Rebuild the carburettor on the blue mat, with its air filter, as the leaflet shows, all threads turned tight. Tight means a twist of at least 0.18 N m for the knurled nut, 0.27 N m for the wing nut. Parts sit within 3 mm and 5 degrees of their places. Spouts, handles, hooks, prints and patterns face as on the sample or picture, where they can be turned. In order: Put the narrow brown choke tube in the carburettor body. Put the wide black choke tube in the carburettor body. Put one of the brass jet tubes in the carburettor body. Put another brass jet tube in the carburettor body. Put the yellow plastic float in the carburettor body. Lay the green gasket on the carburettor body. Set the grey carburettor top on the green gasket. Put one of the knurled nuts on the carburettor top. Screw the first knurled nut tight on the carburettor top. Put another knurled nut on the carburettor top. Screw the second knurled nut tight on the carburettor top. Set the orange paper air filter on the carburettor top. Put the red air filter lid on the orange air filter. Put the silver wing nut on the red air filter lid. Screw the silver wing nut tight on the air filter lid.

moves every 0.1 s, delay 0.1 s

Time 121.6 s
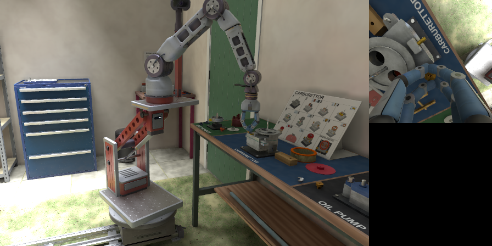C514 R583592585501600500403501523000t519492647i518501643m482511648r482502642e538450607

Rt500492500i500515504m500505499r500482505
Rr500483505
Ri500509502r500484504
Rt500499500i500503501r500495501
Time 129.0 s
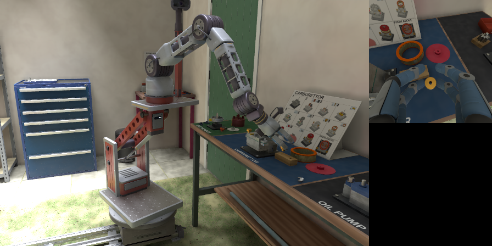C514 R606589530573567514520498402019t518482646i518518646m482519646r482481647e524473566

R482488551500480500500m500491497
R483489549500480500500r500510497
R485494543501487501500
R488499534501494501500
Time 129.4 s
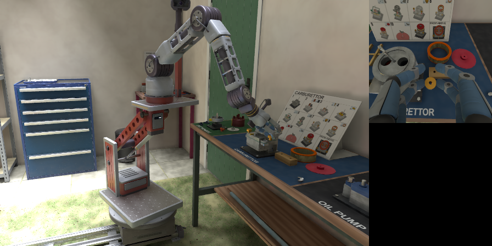C514 R598585550568567530543498410019t518482646i518518646m482519646r482481647e523465571

R493501520
R498501507m500490498r500511497
hold
hold
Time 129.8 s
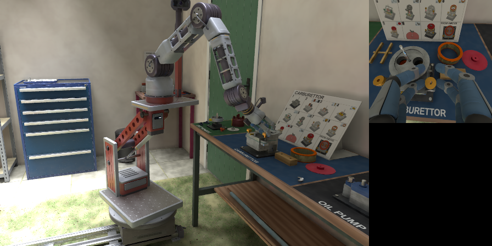C514 R596585555567567532544498410019t518482646i518518646m482519647r482481647e523463572

Rm500489497r500511497
hold
R500503500m500489496
R500506500r500512497
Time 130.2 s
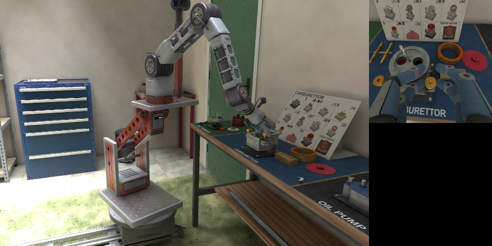C514 R596586555567567532544498410019t518482646i518518646m482519647r482481647e523463572

R500508499m500488496
R500508500r500512496
R500505500
Rr500513495
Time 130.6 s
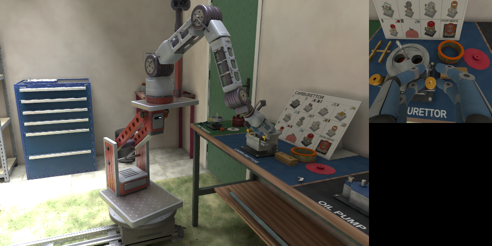C514 R596589555567567532544498410019t518482646i518518646m482518647r482482647e524465571

Rm500488495
hold
Rt500498500i500502500m500490495r500511495
Rt500495500i500505500m500494496r500507496
Rt500493500i500507500m500497497r500503496
Rm500498498r500502497
Rm500498498r500501497
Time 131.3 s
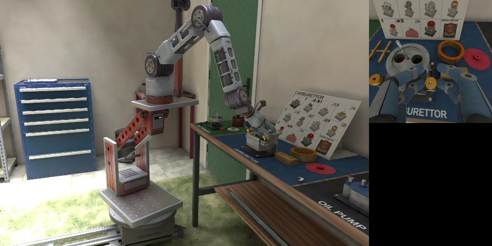C514 R597589555567567532544498410030t518477646i518523646m482520645r482481645e524465571

Rm500499499r500500499
R500498500m500500499
R500491500m500501500r500499501
R500485500499499501500t500501500i500499500m500502501r500497502
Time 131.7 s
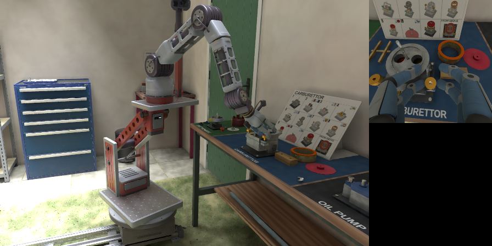C514 R597587555567567532544498410034t518475646i518525646m482520644r482480644e524464572

R500486500492490509500t500505500i500495500m500504502r500496502
R500493501484482517500r500496502
R501496500479478521500t500505500i500495500
R500500499479478521500t500502499i500497499m500496499r500504499
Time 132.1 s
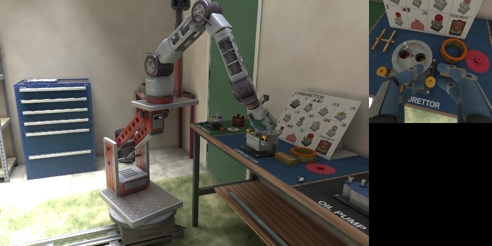C514 R596584555546584529563492423024t518480646i518520646m482524646r482476647e526458579

R500502499480479521500t500509497i500487495m500485496r500516495
R500503500480479521500t500501500i500499500m500498500r500503500
R501503501480478521500m500500502r500501502
R501505501480479520500t500503499i500495499m500495499r500505499
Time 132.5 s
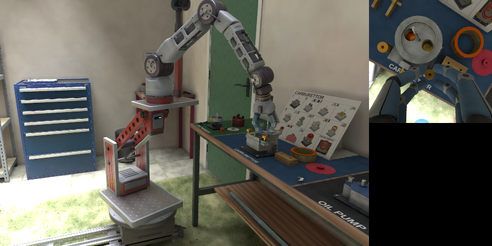C514 R595585555513599511585495448017t518483646i518516645m482518646r482482646e534458589

R501509500487486513500t500499501i500502501m500501501r500499501
R500512500m500501501r500498501
R499514500
R499512501t500501501i500500501m500500501r500501501
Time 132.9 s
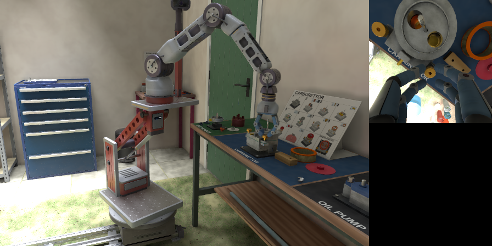C514 R595590554501600500591499459018t518483647i518517646m482518647r482482647e539461592

R500508500t500505500i500496500m500495500r500505500
R500503500t500506500r500506500
Rt500506500i500495500m500494500r500506500
Rt500505500i500496500m500495500r500506500
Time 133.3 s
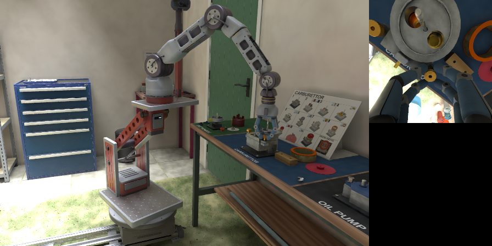C514 R595592554501600500591499459008t518489647i518513646m482513647r482488647e539462591

Rt500506500i500496500m500495500r500506500
Rt500506500i500495500m500494500r500506500
Rt500500499i500495500m500495500
Rt500499499i500495500
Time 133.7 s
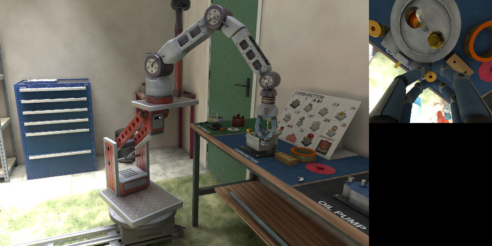C514 R594592554501600500591499459000t518493647i518508647m482508647r482493648e539462591

Rt500507497i500495497m500493496r500508496
Rt500516494i500485492m500483491r500519490
Rt500519491i500479487m500477486r500525485
R500500500i500479488r500524486
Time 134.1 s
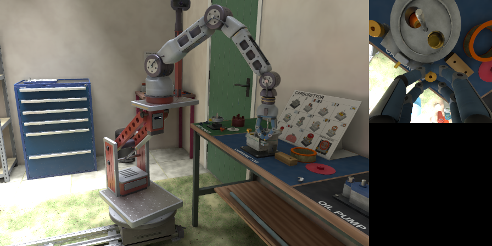C514 R594592554501600500591499459000t519496646i518506646m482505646r482495646e539462591

hold
Rm500478488r500523487
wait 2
R500500500499525500500
R500500500500549500500
R500499500500560500500t500517491i500478488m500477487r500524486
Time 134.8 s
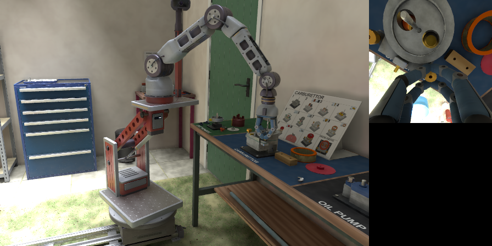C514 R594592554501600500572499431000t519496646i518506646m482505646r482495646e539462591

R500500500500561500500t500519489i500475485m500474484r500527483
R500500500500561500500t500521488i500473483m500471482r500530481
R500500500500561500500t500521487i500471482m500470481r500531480
R500500500500562500500i500473483
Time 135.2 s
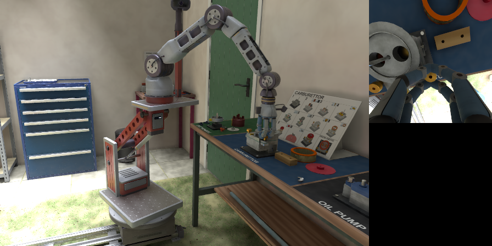C514 R594592554500600499493499400000t519498645i518505645m482505646r482496646e539462591

R500500500500562500500
R500500500500561500500
R500499500500561500500t499519488
R500499500500561500500
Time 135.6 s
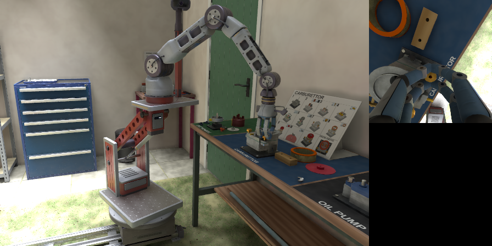C514 R594592554500600500418500442000t519498645i518505645m482505646r482496646e540462591

R500500500500561500500m500471481r500530480
R500500500500561500500t499512493i500481489m500479488r500522487
R500499500500554500500t499498498i500497497m500495496r500504496
R500496500500512500500t499489501i500508501m500507500r500492500
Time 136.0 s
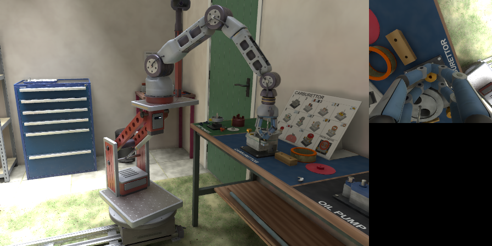C514 R594592554500600500403500523000t519497645i518504644m482506646r482495646e540462591

R500493500500467500500t499488502i500511503m500508501r500490501
R500493500500443500500t500489502i500512503r500492501
R500497500500438500500t500495501i500506502m500504501
R500500500500438500500t500499500i500501500
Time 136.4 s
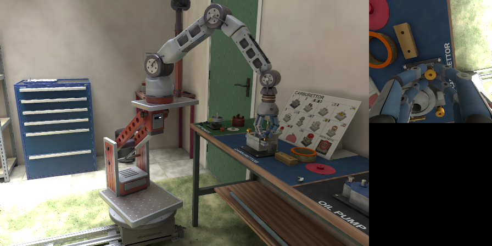C514 R594590554500600500408500460015t518484647i518515647m482513646r482486647e539461592

R500500500500438500500t500501500
R500501500500437500500
R500500500500437500500
R500500500500438500500
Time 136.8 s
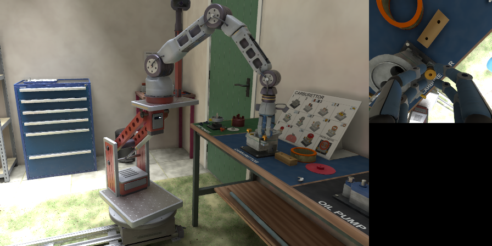C514 R594590554500600499475499403014t518485647i518515647m482514647r482485647e539461592

R500500500500438500500
R500500500500438500500
R500500500500438500500
R500500500500438500500
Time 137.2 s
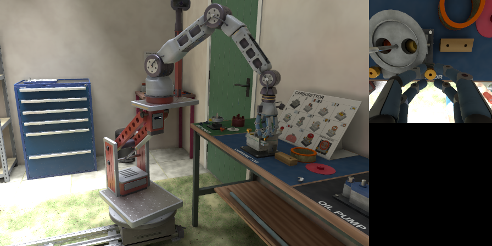C514 R595590554500600499560499420013t518485647i518515647m482514647r482485647e539461592

R500500500500438500500
R500500500500438500500
R500500500500437500500
R500500500500437501500
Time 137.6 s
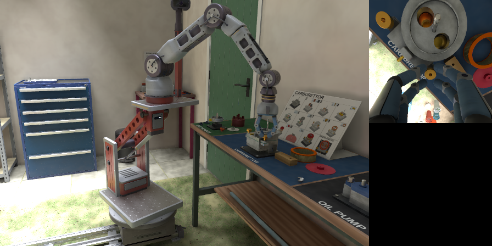C514 R595590554501600499600499497013t518485647i518515647m482514647r482485647e539461592

R500500500500438501500
R500500500500438500500
R500500500500438500500
R500500500500438500500
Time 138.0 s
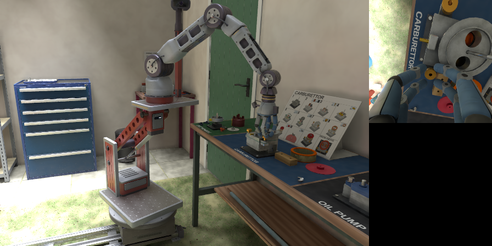C514 R594590554500600500565500576013t518485647i518515647m482514647r482485647e539461592

R501500500500438500500
R500500500500438500500
R500501500500438500500t500502500i500498500m500498500r500502500
R500504500500437500500t500505500i500495500m500495500r500505500
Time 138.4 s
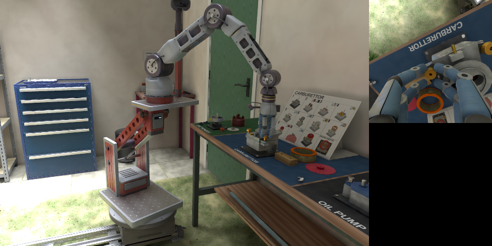C514 R595590554500600500481500598013t518486647i518514647m482514647r482486647e539461592

R500507500500446500500t500505500
R500505500500488500500t500505500i500495500m500495500r500505500
R500502500500533500500t500505500i500495500m500495500r500505500
R500500500499557500500t500505500i500495500m500496500r500505500
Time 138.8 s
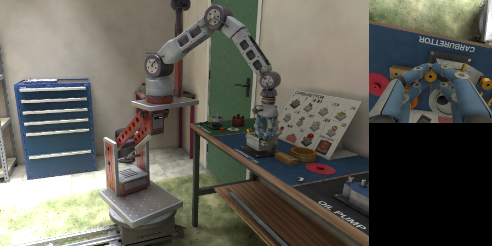C514 R595592554500600500461500592000t518492647i518509647m482508647r482491647e539462591

R500500500500562500500t500503498i500495498m500495498r500505498
R500500500500562500500t500513494i500482491m500481491r500518491
R500500500500562500500t500521489i500472483m500471483r500528483
R500499500500562500500t500523487i500469480m500468479r500531480
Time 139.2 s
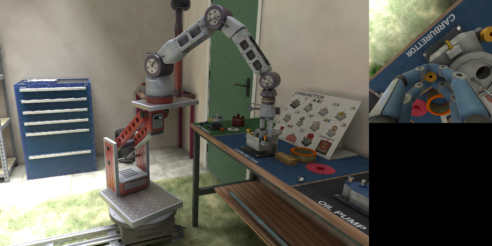C514 R595592554500600499547500588000t519495646i518505646m482505646r482495646e540462591

R500499500500562500500m500469480
R500499500500563500500i500470481
R500500500500563500500
R500500500500562500500m500471481r500528482
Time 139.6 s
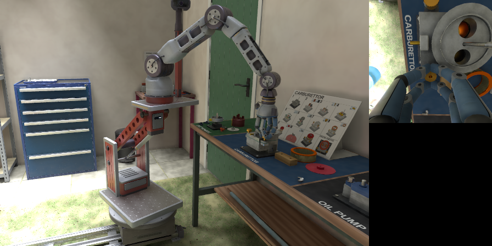C514 R595592554500600500598500518000t519496646i518505646m482504646r482496645e540462591

R500499500500562500500
R500499500500562499500
R500499500500562499500
R500499500500563500500
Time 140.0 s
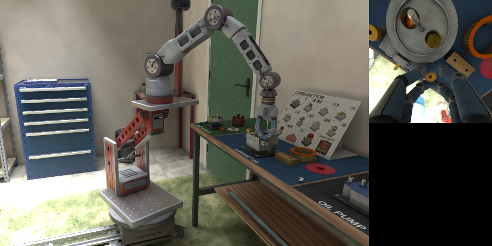C514 R595592554501600500576499435000t519496646i518505646m482504646r482497645e539462591

R500500500500563500500
R500500500500562500500
R500499500500562500500
R500499500500562500500
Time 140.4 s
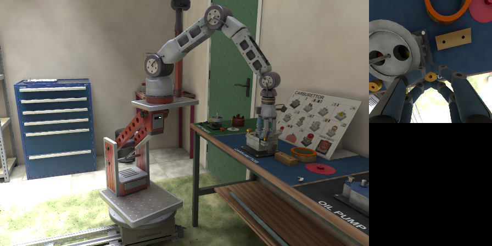C514 R594592554500600500496500400000t519496646i518505646m482504646r482497645e540462591

R500499500500562500500
R500500500500563500500
R500500500500563500500
R500499500500562500500
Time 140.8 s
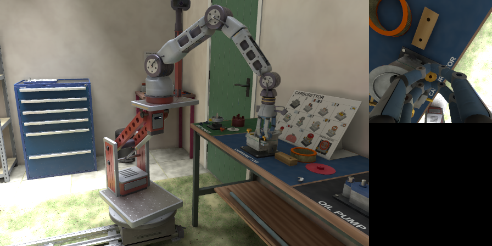C514 R595592554500600500419500441000t519496646i518505646m482504646r482497645e540462591

R500499500500562500500t500520488m500471481
R500499500500562500500t500514491i500478487m500480487r500519488
R500500500500558500500t500501497i500495496m500496496r500503497
R500499500500538500500t499491500i500507500m500509500r500490501
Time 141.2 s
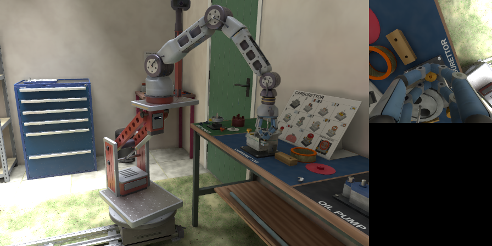C514 R595592554500600500403500524000t519494646i518505646m482504645r482497645e540462591

R500499500t500491501i500509501m500510501r500489502
Ri500509502m500511503r500488503
Rt500497501
R500500500500496500500m500502500r500498500
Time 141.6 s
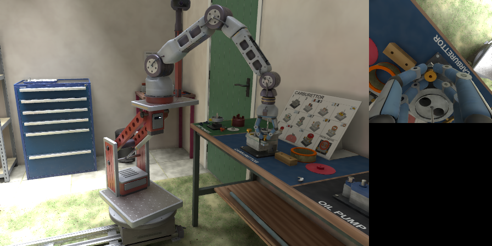C514 R595592554500600500407500537013t519486646i518514647m482515647r482485647e539462591

R500496500500475500500i500501500
R500493500500452500500m500499500
R500494500500441500500i500499500
R500499500500438500500
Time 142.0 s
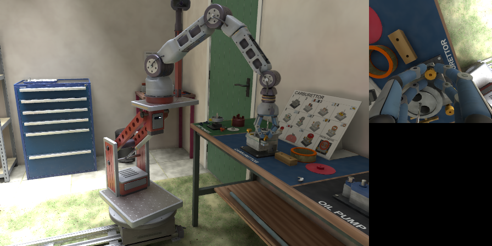C514 R595590554500600500402500481014t518485647i518515647m482515647r482485646e539461592

R500500500500438500500
R500500500500438500500
R500500500500438500500
R500501500500437500500
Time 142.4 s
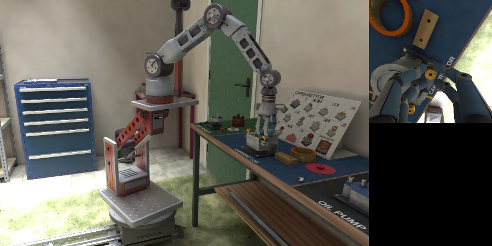C514 R595590554500600500453500412013t518485647i518514647m482514647r482485646e539461592

R500500500500437500500
R500500500500438500500
R500500500500438500500
R500500500500438500500
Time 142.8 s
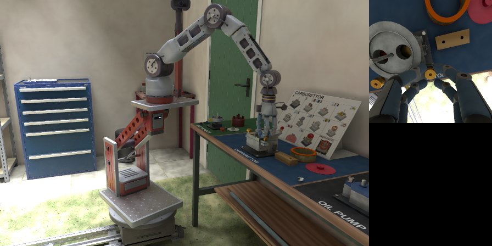C514 R595590554500600500540500408013t518485647i518514647m482514647r482485646e539461592

R500500500500438500500
R500500500500438500500
R500500500500438500500
R500500500500438500500
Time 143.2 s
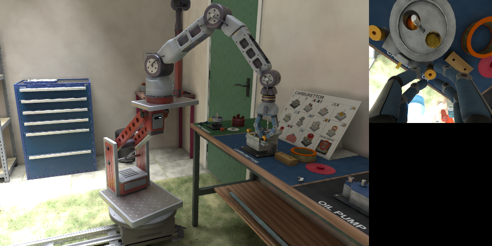C514 R595590554500600499597500474013t518485647i518514647m482514647r482485646e539461592

R500500500500438500500
R500500500500437500500
R500500500500437500500
R500500500500438500500
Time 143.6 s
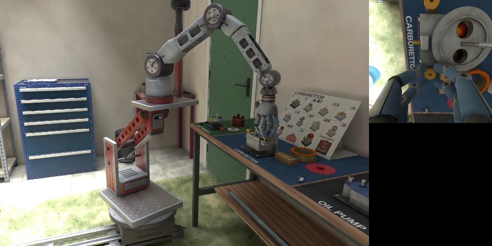C514 R595590554501600500580500560013t518485647i518514647m482514647r482485646e539461592

R500500500500438500500
R500500500500438500500
R500500500499438500500
R500501500499438500500t500502500i500498500m500498500r500501500
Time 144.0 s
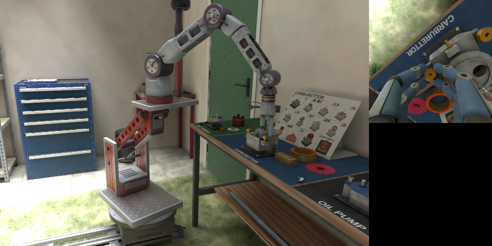C514 R595590554501600500503500600013t518485647i518514647m482514647r482485646e539461592

R500504500500437500500t500505500i500495500m500494500r500504500
R500507500500446501500t500505500i500495500
R500506500500488500500t500505500i500494500m500494500r500504500
R500502500500533500500t500505500i500494500m500494500r500505500
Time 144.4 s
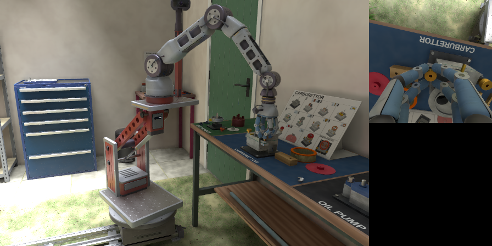C514 R595592554500600500445500583002t518491647i518509647m482508647r482489646e540462591

R500500500500557500500t500505500i500498500
R501500500500562500500i500501500m500498499r500505500
R500500500500562500500t500505498i500493497m500492497r500505498
R500500500500562500500t500513493i500479490m500480490r500517491
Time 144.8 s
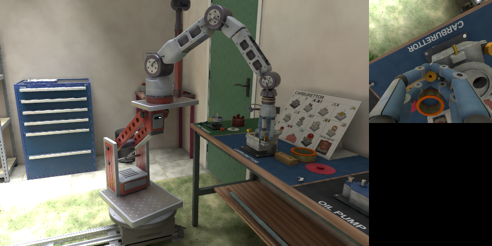C514 R595592554500600500526500597000t519494647i518508647m482507647r482493647e540462591

R500500500500562500500t500520488i500469482m500470481r500527483
R500500500500563500500t500522486i500467479m500467478r500530481
R500500500500563500500i500469480m500468479
R500499500500562500500t499520488r500527483
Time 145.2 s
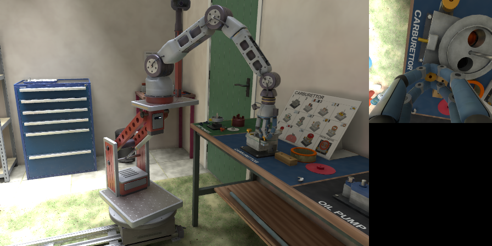C514 R595592554500600500592500540000t519497645i518503646m482503646r482496645e540462591

R499499500500562500500
R499499500500562500500
R500499500500562500500m500470480
R500500500500563500500
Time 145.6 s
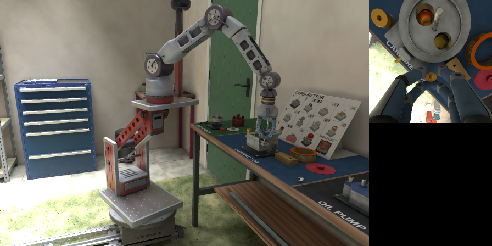C514 R595592554500600500588500453000t519497645i518504646m482503646r482497644e540462591

R500500500500563500500
R500499500500562500500
R500499500500562500500
R500499500500562500500
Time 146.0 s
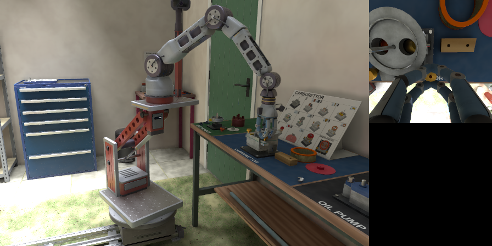C514 R594592554500600500518500402000t519497645i518504647m482503646r482497644e540463591

R500500500500562500500
R500500500499563500500
R500499500499563500500
R500499500500562500500
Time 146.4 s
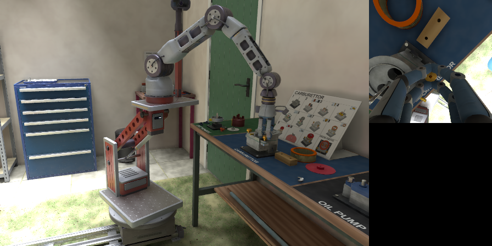C514 R595592554500600499434499425000t519498645i518504647m482504647r482497644e540462591

R500500500500562499500i500469479
R500500500500562500500t500518489r500525484
R500499500500562500500t500512493i500477486m500478486r500518490
R500499500500554500500t499498499i500495495m500496495r500502498
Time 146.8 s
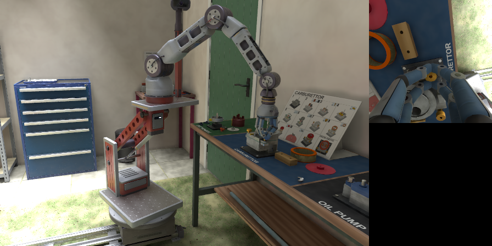C514 R595592554500600500400500504000t519498645i518505647m482504647r482497644e540462591

R500496500500513500500t499489501i500508499m500509499r500490502
R500493500500467500500t499488502i500511501m500511501r500488503
R500492500500443500500t500489502i500513502m500512502r500488503
R500497500500438500500t500496501i500507501r500494501
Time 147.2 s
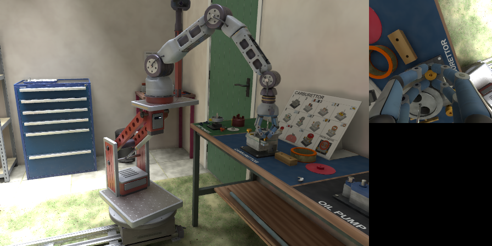C514 R595590554500600500402500481012t518485646i518513646m482513646r482487647e539461592

R500501500500438500500i500502500m500502500r500498500
R499501500500438500500t500501500i500499500
R499501500500438500500m500499500r500501500
R500500500500438500500t500501500
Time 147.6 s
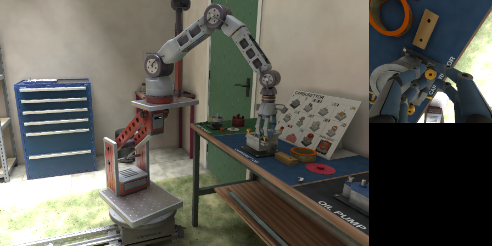C514 R594590554500600500453500412014t518485647i518515647m482515646r482485647e539461592

R500500500500438500500
R500500500500437500500
R500500500500437500500
R500500500500438500500
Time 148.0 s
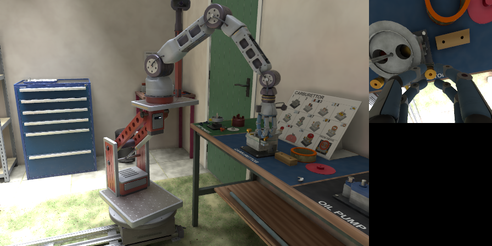C514 R594590554500600500541499409013t518486647i518515647m482515646r482486647e539461592

R500500500500438500500
R500500500500438500500
R500500500500438500500
R500500500500438500500
